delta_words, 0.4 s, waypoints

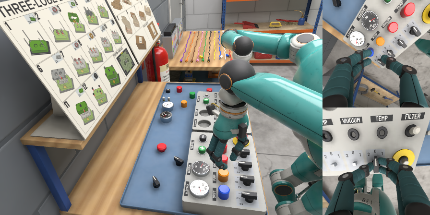R 287 529 845, 1 100 0, 21 0 98, 6, tips 0 -12 143, 12 11 145, -12 11 145. L 137 447 428, 0 100 0, 89 0 45, 21, tips 0 20 145, 12 -18 147, -12 -19 147. Base. Camera 1435, -4 54 84, 100 8 0

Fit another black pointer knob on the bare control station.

R right 2 down 10 tipright 1 close 6t500516492i500487495m500487495 L away 1 tipaway 0 open 1t500500500i500500500m500500500 B499500500
